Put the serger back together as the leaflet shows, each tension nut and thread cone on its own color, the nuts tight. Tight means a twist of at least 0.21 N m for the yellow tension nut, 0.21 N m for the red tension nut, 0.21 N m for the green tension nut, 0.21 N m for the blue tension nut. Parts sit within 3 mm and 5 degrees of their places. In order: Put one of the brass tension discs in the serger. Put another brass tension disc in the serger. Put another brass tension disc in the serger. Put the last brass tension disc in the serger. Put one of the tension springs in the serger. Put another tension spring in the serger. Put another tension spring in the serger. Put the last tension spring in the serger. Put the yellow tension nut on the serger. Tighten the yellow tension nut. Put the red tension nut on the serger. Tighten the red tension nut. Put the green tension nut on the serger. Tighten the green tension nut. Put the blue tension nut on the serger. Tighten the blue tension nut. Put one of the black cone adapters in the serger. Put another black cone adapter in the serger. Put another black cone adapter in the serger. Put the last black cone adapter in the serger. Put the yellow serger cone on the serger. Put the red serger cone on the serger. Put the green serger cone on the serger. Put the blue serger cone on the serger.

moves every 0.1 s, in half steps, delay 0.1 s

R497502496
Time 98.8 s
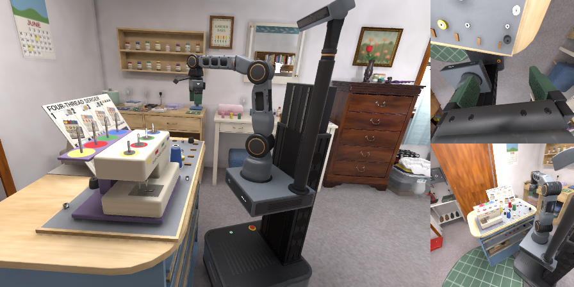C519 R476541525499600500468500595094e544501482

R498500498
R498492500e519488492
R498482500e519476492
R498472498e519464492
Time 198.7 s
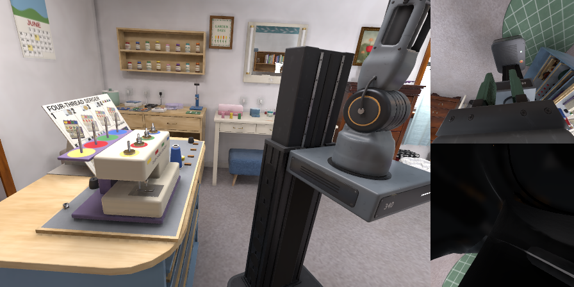C519 R644527313500600499407500463028e604443380

R495502497 B513501452
B514501446
B514500439
R493502497 B516500433
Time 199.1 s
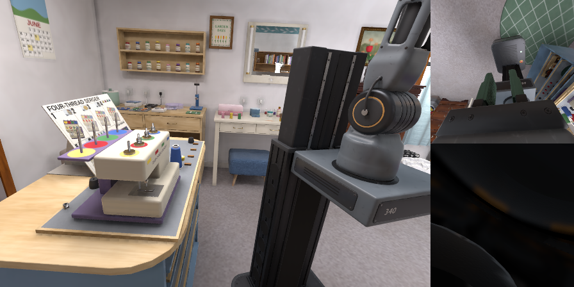C519 R634527303500600499403500475028e603443374

B517500429
B519500426
B519499419
B520499410
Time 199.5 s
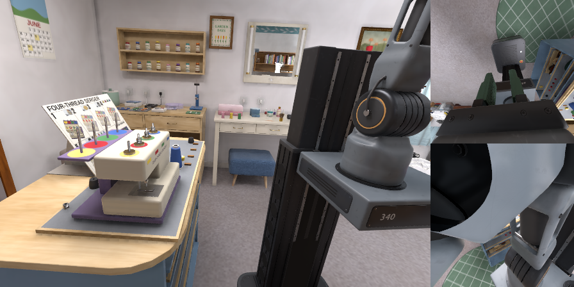C519 R620526295500600499401500490028e602443367

B522499411
B524499411
R525498503500500502500 B524499409
B523499405
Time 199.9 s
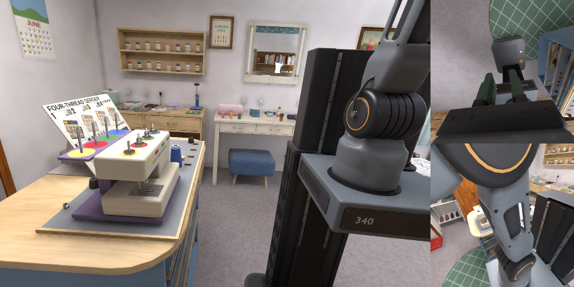C519 R595527283500600500401500513028e597444354

B523498401
B524498400
R500500498 B524498399
B525498398
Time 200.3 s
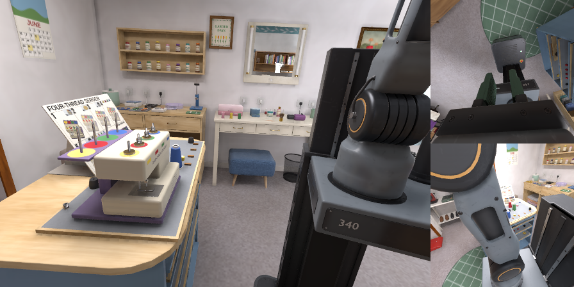C519 R572527277500600500407500537028e589444345

B526496395
B525496399
B525496402
B524497405
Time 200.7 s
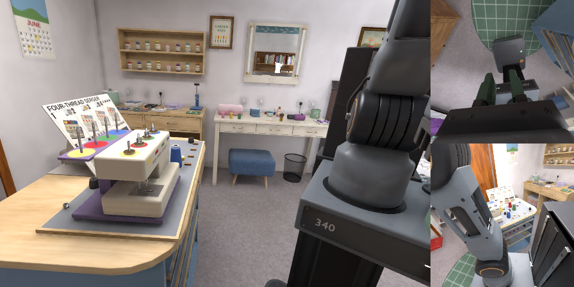C519 R539527278500600500423500563028e574444339

B524497406
B524497408
B524497411
B523497413
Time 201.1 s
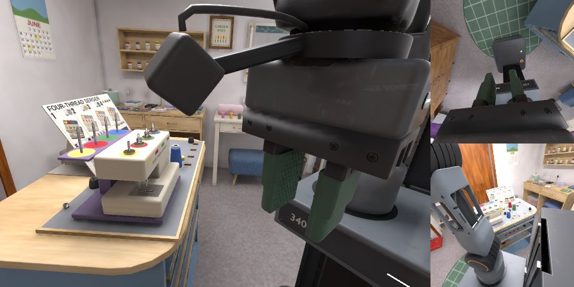C519 R512527288500600500442500581028e562444337

B522497416
B522497419
R514502499 B523497421
B520497427
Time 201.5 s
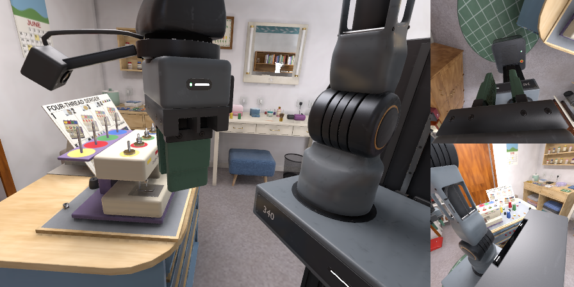C519 R488528303501600500463500593028e554443339

B517498433
B516498437
B516498440
B515498443
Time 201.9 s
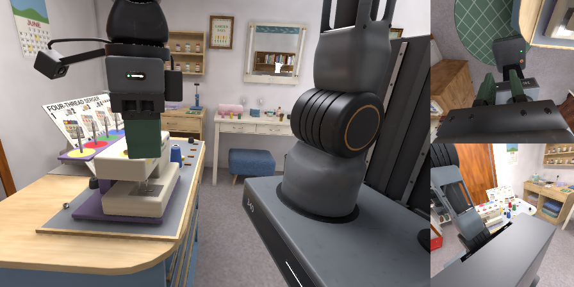C519 R477527317500600500480500598028e549443342

B514498449
R500502500 B513498454
B511498459
B510498463
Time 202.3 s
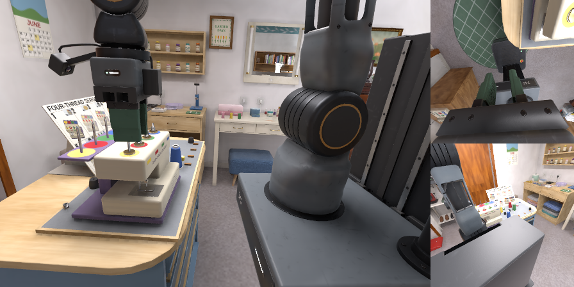C519 R467527330500600500495500600028e542443344

B509498468
B507498473
R500502498 B505498479
B504498483
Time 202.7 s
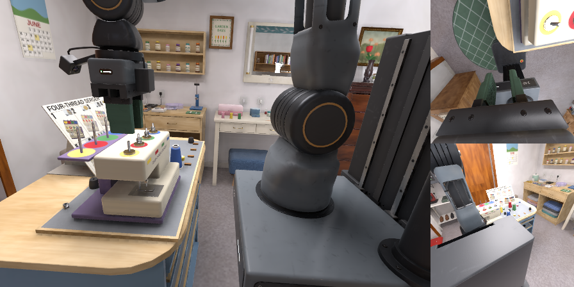C519 R462527340500600500505500600028e538443346

B503498488
B502498493
hold
hold
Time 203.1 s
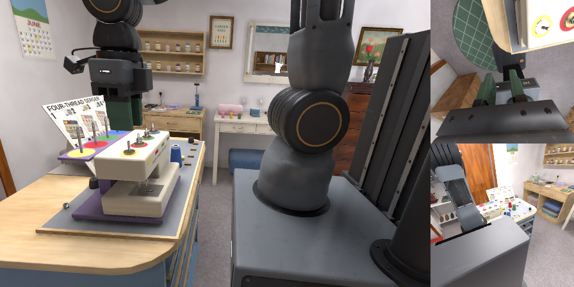C519 R461527343500600500509500600028e537443347

R498500500 B500500500
R492494500
R482490501500498500500
R464502501499494496500
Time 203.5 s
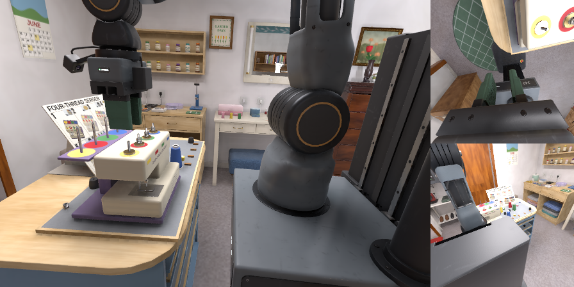C519 R459526343500600500509500600028e536443347

R443520503500488492500
R423540504501476486500
R415548504500464480500
R411554505501456475500
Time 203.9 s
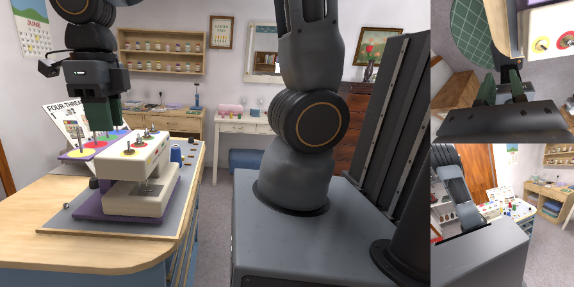C519 R449529344506600501499499600028e522446347

R409558505505452475500
R412560507507452474500
R414558508510452476500
R413560512512452475500
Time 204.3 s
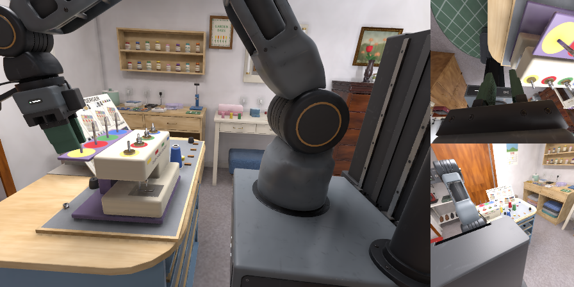C519 R428542345526596510462500593028e489464344

R413564514514452477500
R416568520516452479500
R421570525519452480500
R429576536521452484500
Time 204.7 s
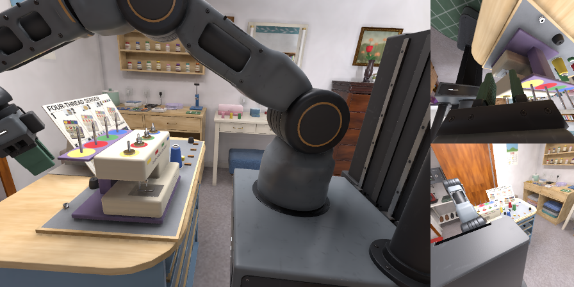C519 R410554349535589530433501574028e471491341

R435580543522450486500
R448582550524450485500
R460584558524452487500
R475580562521462492500
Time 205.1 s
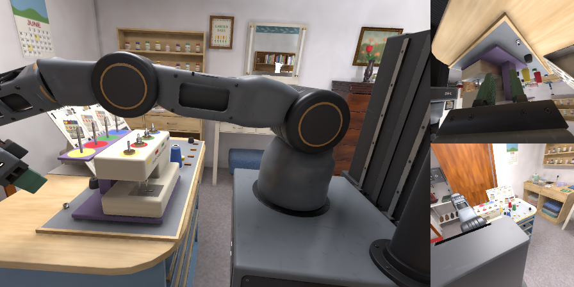C519 R398571358530578555412501547028e465518339

R487572561517470495500
R498556551510482498500
R503542538504490501500
R502524524
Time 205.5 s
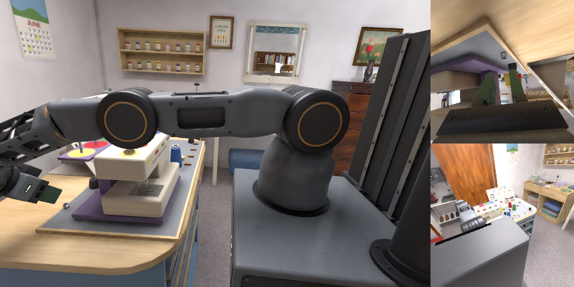C519 R396584370522571567405501531028e465522342

R500514512
R499508506
hold
hold
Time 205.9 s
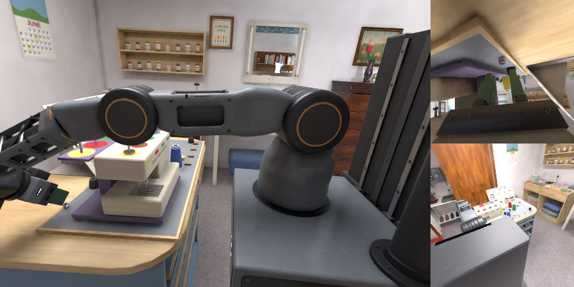C519 R396587372521571567404500529028e465522343

R500502500
R500504500
hold
hold
hold
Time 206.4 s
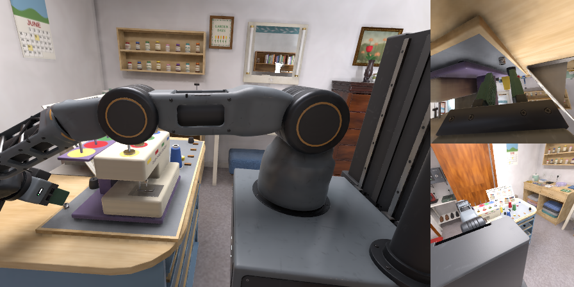C519 R396587372521571567404500529028e465522343

hold
hold
R498504500
hold
R500504500
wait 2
